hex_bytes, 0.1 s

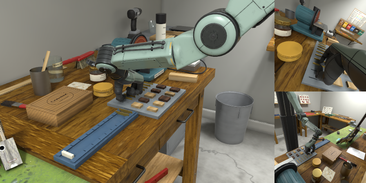R -53 445 932, -9 97 22, 64 -11 76, 2, tips 22 41 129, 24 72 131, 8 52 89, -13 49 79. Base. Camera 463, -1 41 91, 100 2 0

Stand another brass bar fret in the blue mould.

7F37FA82F800800800FAC800800800800800800800800800800800800800800800
